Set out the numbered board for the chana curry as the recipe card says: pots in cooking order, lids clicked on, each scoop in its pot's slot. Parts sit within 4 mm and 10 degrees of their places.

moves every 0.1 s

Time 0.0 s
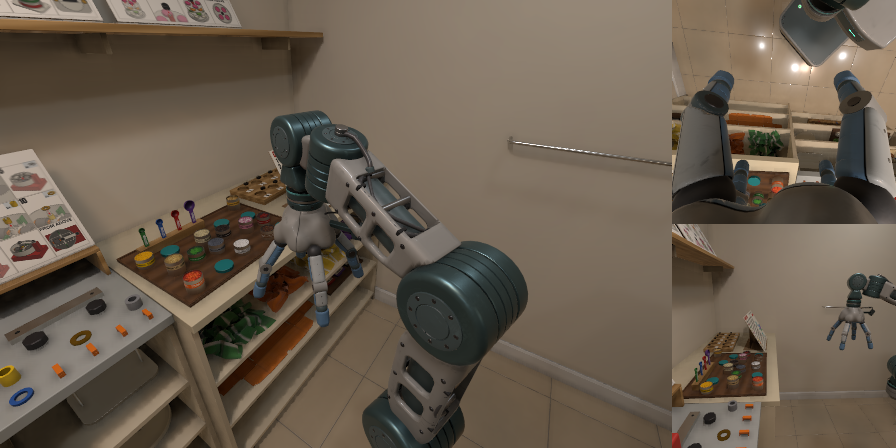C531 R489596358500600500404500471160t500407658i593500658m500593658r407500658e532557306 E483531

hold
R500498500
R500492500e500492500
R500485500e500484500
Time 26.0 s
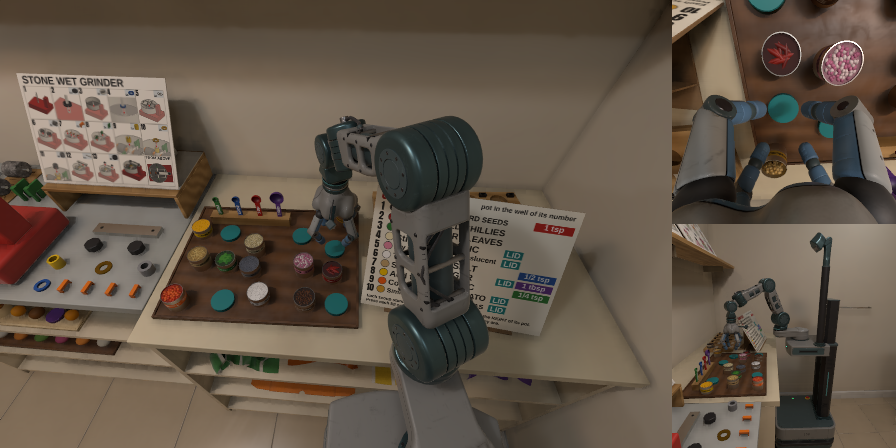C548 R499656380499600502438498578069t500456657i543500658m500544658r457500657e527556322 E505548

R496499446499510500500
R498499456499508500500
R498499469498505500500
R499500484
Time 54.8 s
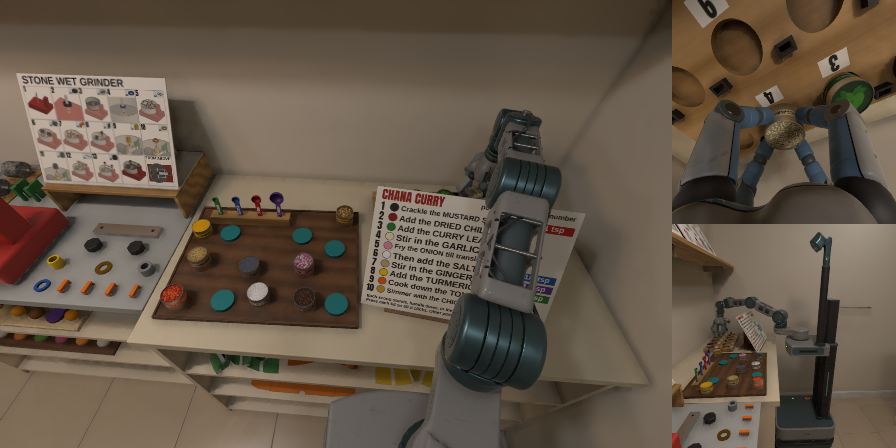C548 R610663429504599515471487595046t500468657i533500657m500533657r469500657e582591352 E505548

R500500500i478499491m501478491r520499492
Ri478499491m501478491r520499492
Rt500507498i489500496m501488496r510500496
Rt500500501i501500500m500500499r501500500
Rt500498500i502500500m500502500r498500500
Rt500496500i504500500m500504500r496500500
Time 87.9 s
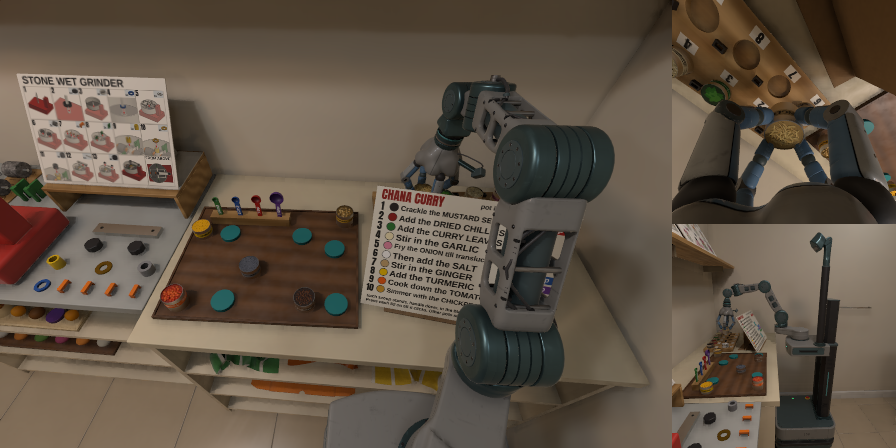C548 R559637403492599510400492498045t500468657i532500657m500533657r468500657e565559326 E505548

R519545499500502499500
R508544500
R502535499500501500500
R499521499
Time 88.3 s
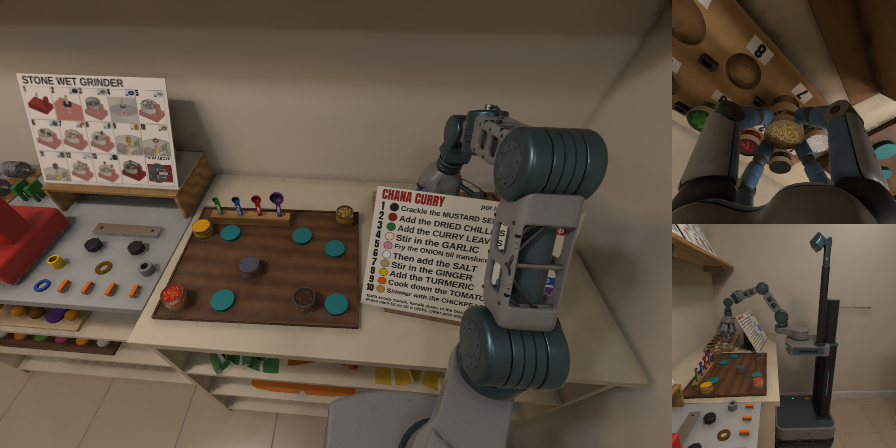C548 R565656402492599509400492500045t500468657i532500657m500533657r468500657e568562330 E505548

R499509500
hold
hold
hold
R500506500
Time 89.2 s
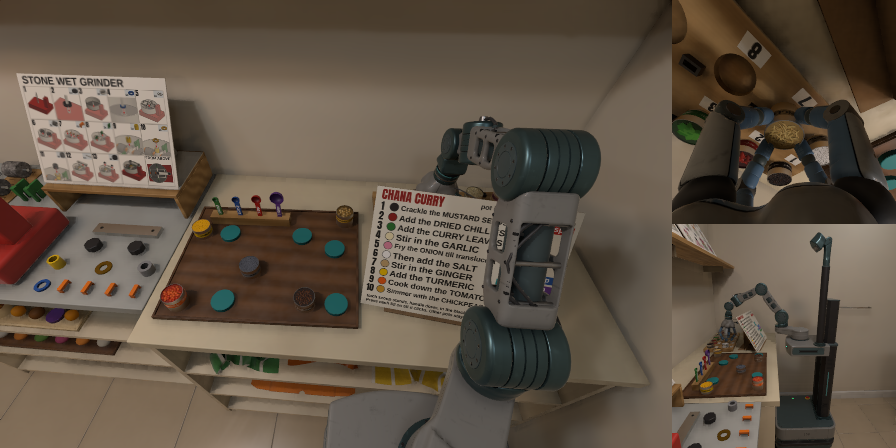C548 R564662403491599511400491500045t500468657i532500657m500533657r468500657e568564332 E505548

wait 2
Rt500514495m500478490
hold
Rt500507498i489500496m500488496r511500496
Rt500500499i501500500m500500501r499500500
Rt500498500i502500500m500502500r498500500
R500500500t500496500i504500500m500504500r496500500
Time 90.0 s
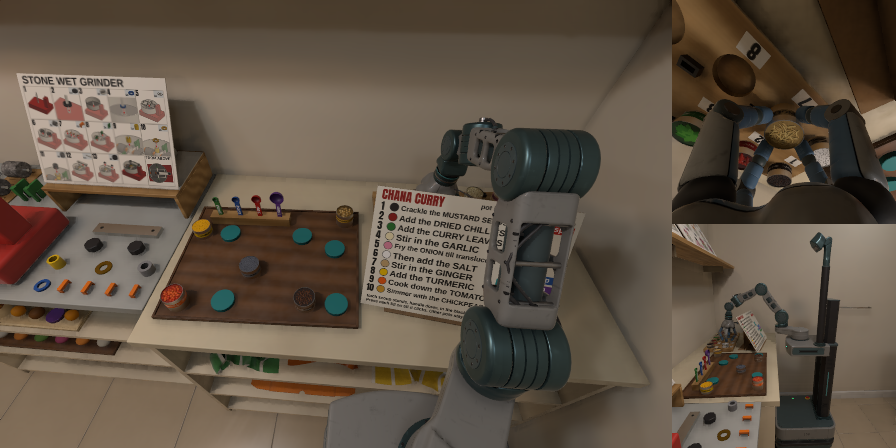C548 R564663403491599511400491500049t500467657i534500657m500535658r466500657e568564332 E505548

Rt500490500i509500500m500509499r491500500
Rt500490500i509500500m500510500r491500500
Rt500494500m500506500r494500500
Ri503500500
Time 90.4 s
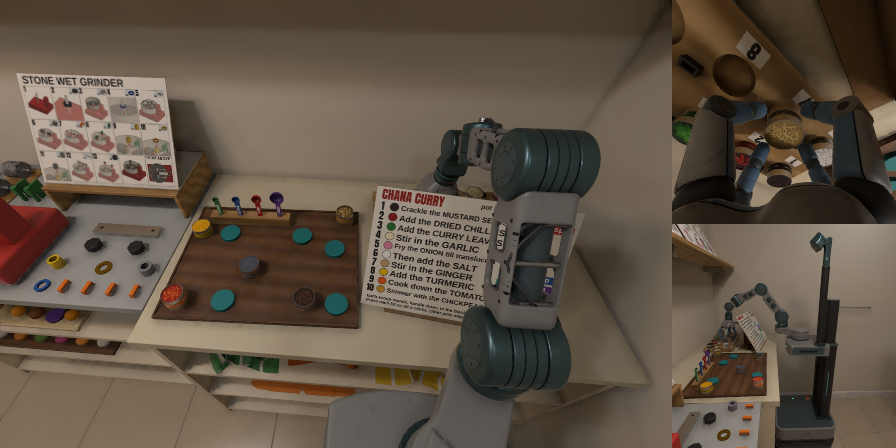C548 R564663403491599511400491500068t500457657i543500657m500543657r457500657e568564332 E505548

R499493500
R498480500
R489470503
R473466506501499501500
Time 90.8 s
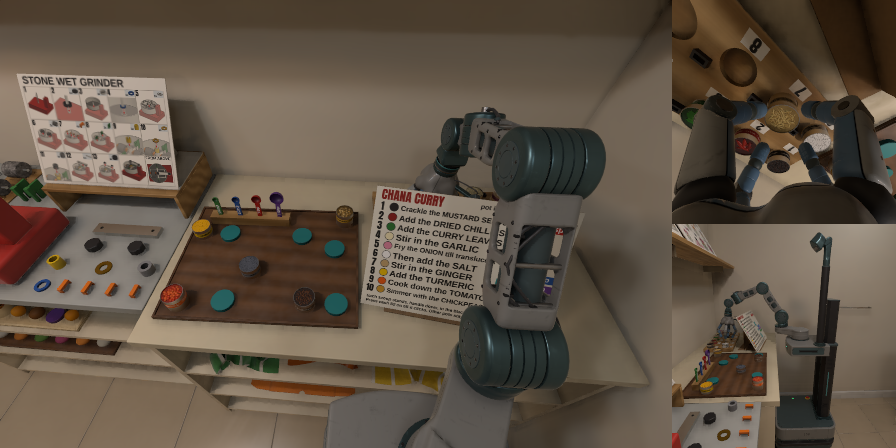C548 R561654403491599511400491500068t500457657i544500657m500543657r457500657e567562330 E505548

R458469509501498501500
R451473511501497501500
R448476511501497501500
R448478511502498502500
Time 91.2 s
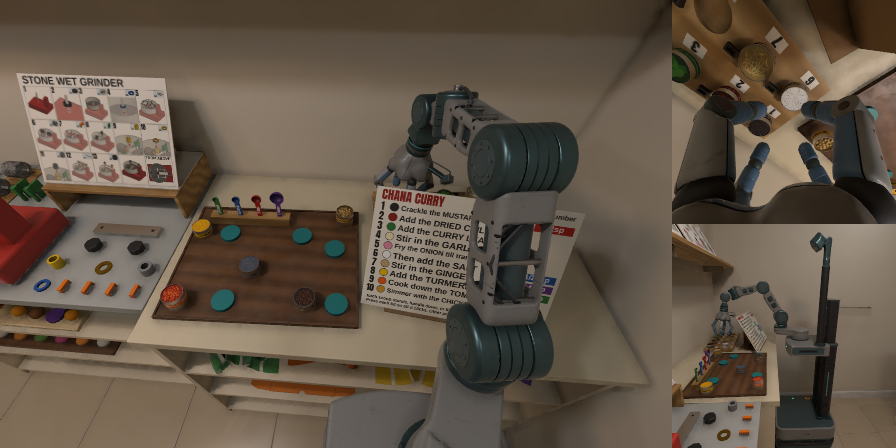C548 R544644407490599512401490497068t500457657i544500657m500543657r457500657e558560330 E505548

R447479510502498502500
R446480508502497501500
R445483506502497501500
R444486504502498502500
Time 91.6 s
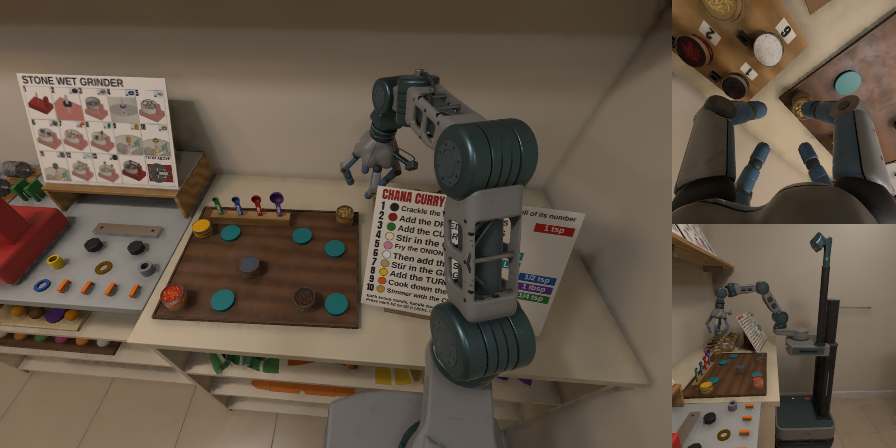C548 R518635411487598515401488493068t500457657i544500657m500543657r457500657e548561332 E505548

R444488501502498502500
R443491499502497502500
R442494497503497502500
R443496495503497502500
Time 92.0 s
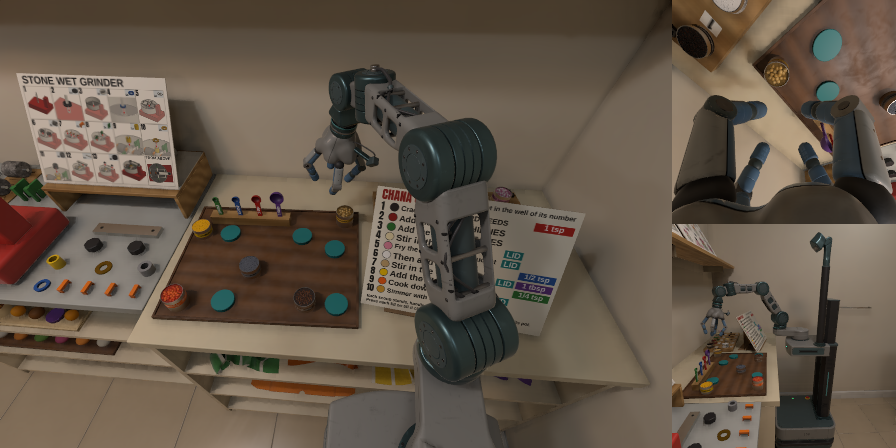C548 R494632410484597518402486489068t500457657i544500657m500543657r457500657e536562333 E505548

R443498493503497501500
R442500492502497501500
R442500491503497502500
R443500492503498502500
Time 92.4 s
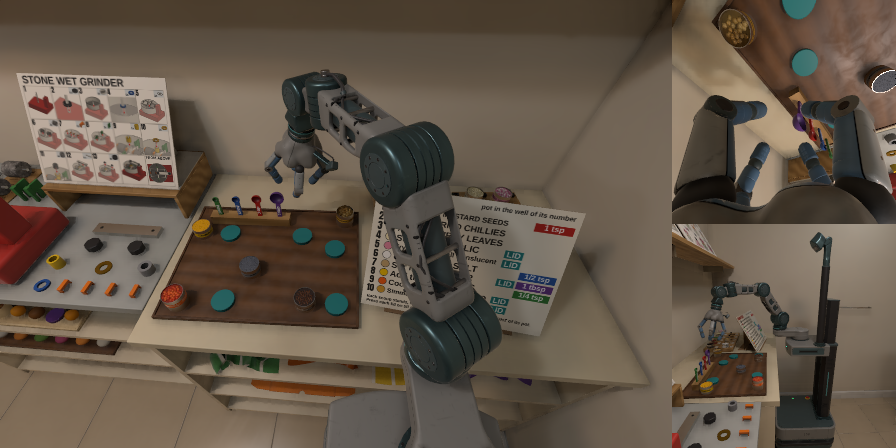C548 R474631407482596520402485485068t500457657i544500657m500543657r457500657e524564333 E505548

R443499491503498502500
R442500492502497502500
R443500492502497502500
R444500492503498501500
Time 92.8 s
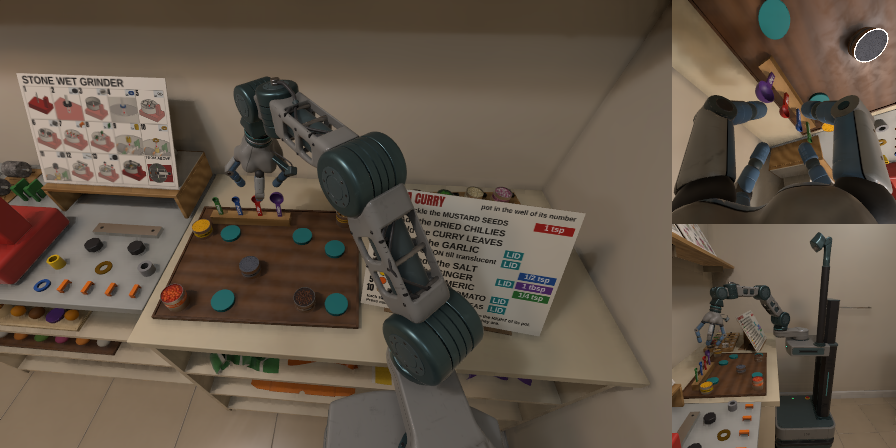C548 R447631403479595522403483480068t500457657i544500657m500543657r457500657e509568333 E505548

R442500491503497501500
R441500491503497502500
R443501492503498502500
R443501493503498502500
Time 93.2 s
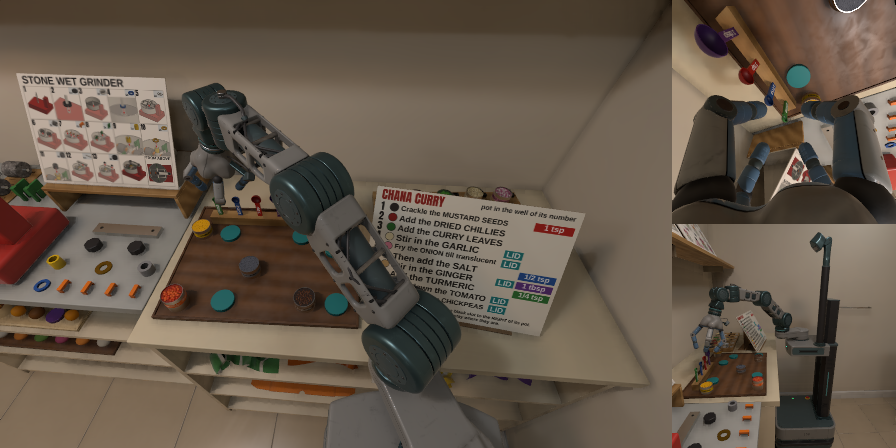C548 R423631399476594524405482476068t500457657i544500657m500543657r457500657e492577333 E505548

R445509492503498501500
R449521493502498501500
R461534495502498502500
R476545498503498502500e492517499
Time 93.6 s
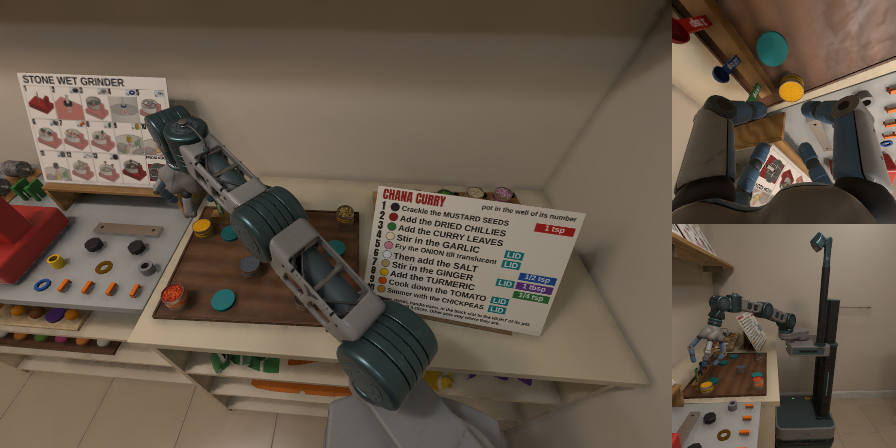C548 R404642397474593526406481473068t500457657i544500657m500543657r457500657e475592332 E505548

R490545500
R498537501502499501500
R499523500
R501510500
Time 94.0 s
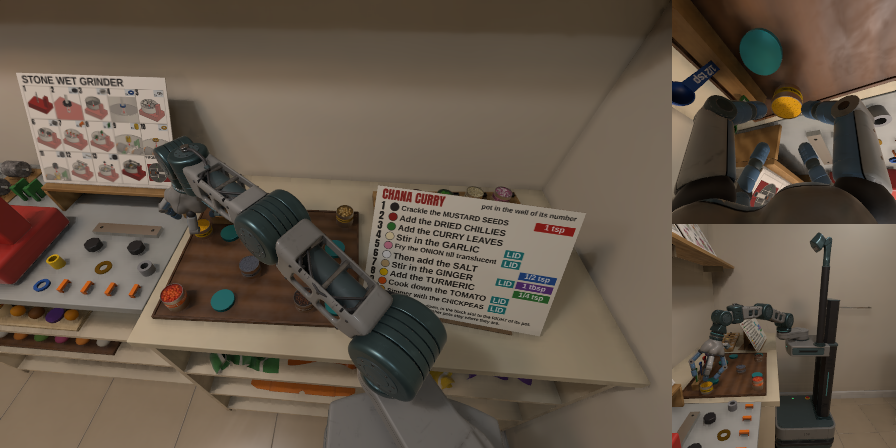C548 R402655397473592528406481471068t500457657i544500657m500543657r457500657e475594332 E505548

hold
hold
hold
R500508500
R500517500
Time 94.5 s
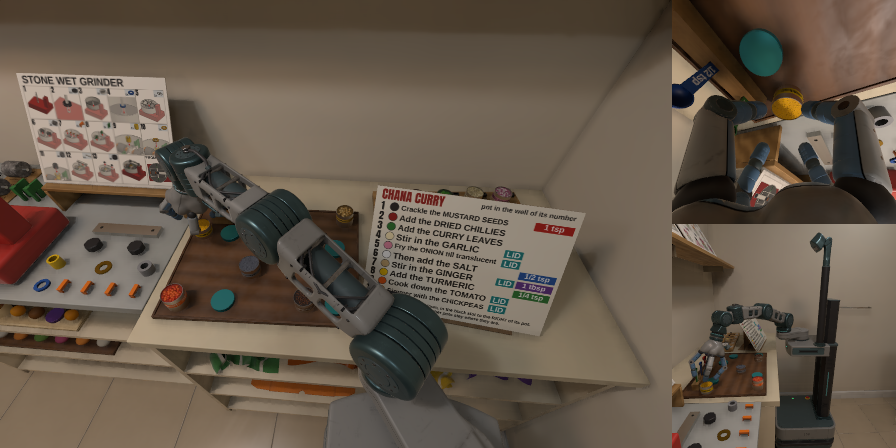C548 R402656397472592528406481471068t500457657i544500657m500543657r457500657e476594332 E505548

R500523499
R500522500
R500519500
R500515500
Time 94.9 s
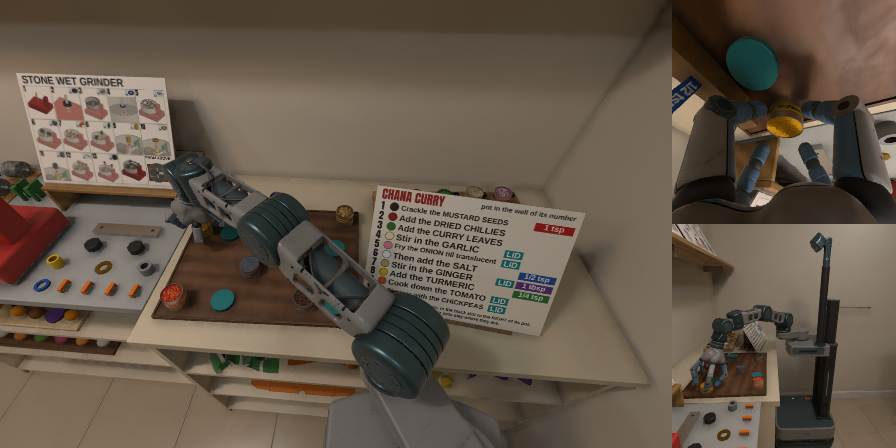C548 R402665397472592528406481471068t500457657i544500657m500543657r457500657e475597333 E505548

hold
R501503500
R500500500
hold
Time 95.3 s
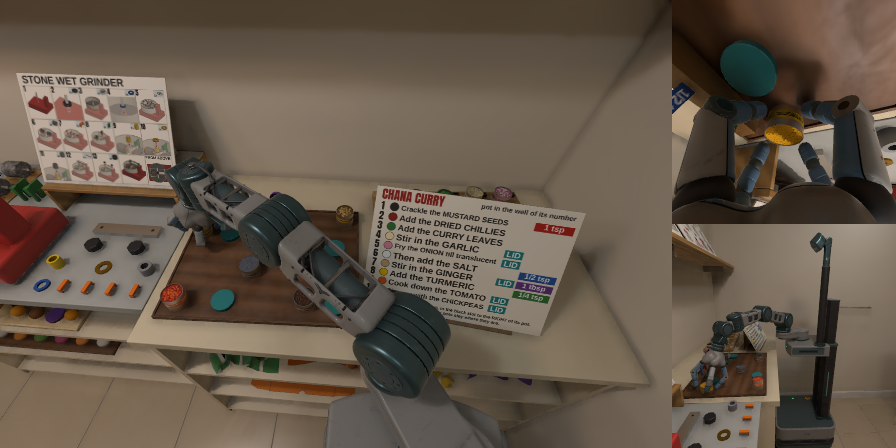C548 R402667396472592528406481471068t500457657i544500657m500543657r457500657e476598333 E505548

hold
Rt500511500i489500500m500489500r511500500
Ri488500500
Rt500511500i488500500m500488500r512500500
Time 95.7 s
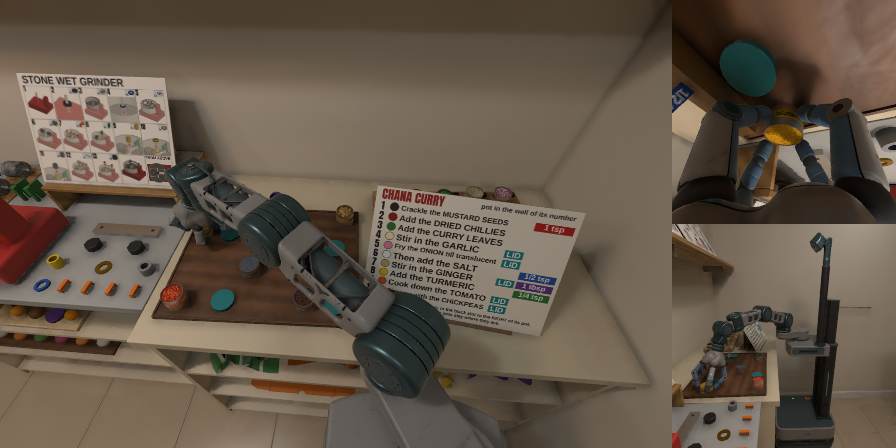C548 R402667396472592528406481471050t500466657i535500658m500535657r465500658e476598333 E505548

Rt500501500i499500500m500499500r501500500
Rt500504498i491500497m500492497r509500497
Rt500510496i483500493m500484493r517500493
Rt500514494i477500490m500478491r523500490
hold
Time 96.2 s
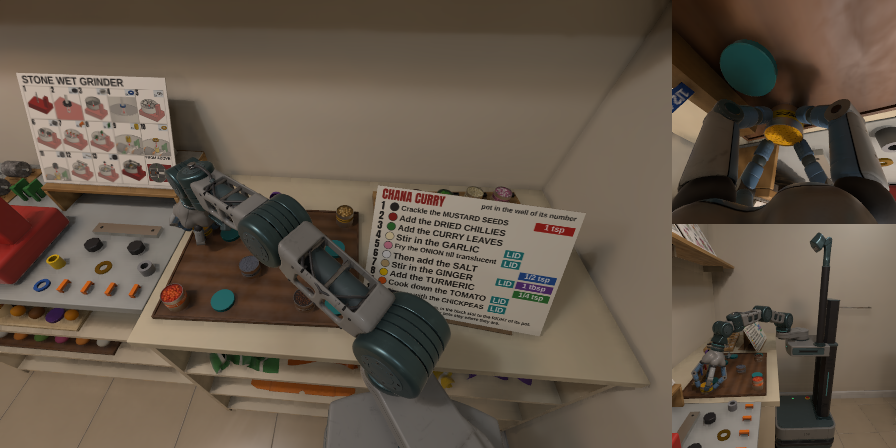C548 R402667396472592528406481471047t500467657i534500657m500533657r466500657e476598333 E505548

R500492500m500480492r521500491
R500480500i479500491
R500477500
R501487499
